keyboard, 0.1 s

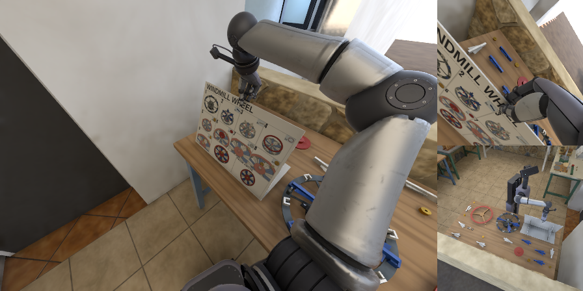R 81 252 448, -19 97 -17, 72 25 65, 0, tips 13 35 104, 19 45 106, 6 45 105, -9 35 48. Base. Head -26 46. Camera 535, 0 72 70, 100 0 0

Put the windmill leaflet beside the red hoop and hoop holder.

> r15
